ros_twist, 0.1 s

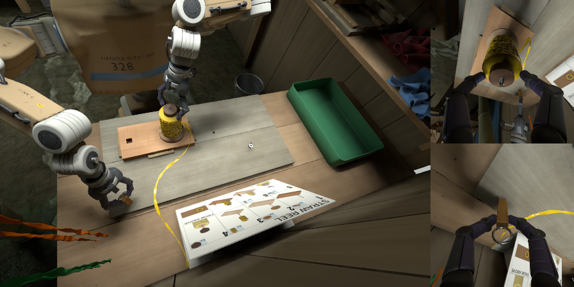R 539 -192 893, 20 13 -97, -53 85 0, 13, tips 0 -15 146, 0 15 146. L 338 37 1004, 8 -23 -97, 91 41 -2, 61, tips 0 39 146, 0 -39 147. Base. Camera 743 -82 1558, -36 33 -87, 42 89 16

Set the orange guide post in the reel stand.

right_twist: {linear: {x: 0.000, y: 0.000, z: 0.000}, angular: {x: 0.00, y: 0.00, z: 0.00}}
right_gripper: {position: 0.001}
right_thumb: {thumb_x: 0.000, thumb_y: 0.000, thumb_z: 0.000}
right_index: {index_x: 0.000, index_y: 0.000, index_z: 0.000}
left_twist: {linear: {x: -0.005, y: 0.008, z: 0.030}, angular: {x: 0.00, y: 0.00, z: 0.00}}
left_gripper: {position: 0.061}
left_thumb: {thumb_x: 0.000, thumb_y: 0.000, thumb_z: 0.000}
left_index: {index_x: 0.000, index_y: 0.000, index_z: 0.000}
cmd_vel: {linear: {x: 0.000, y: 0.000}, angular: {z: 0.00}}
